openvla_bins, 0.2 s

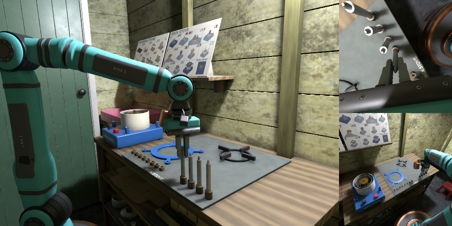R 44 137 746, 4 98 19, -96 8 -25, 13. Camera 391, -4 -98 -18

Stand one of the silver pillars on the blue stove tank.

124 106 136 128 128 128 22
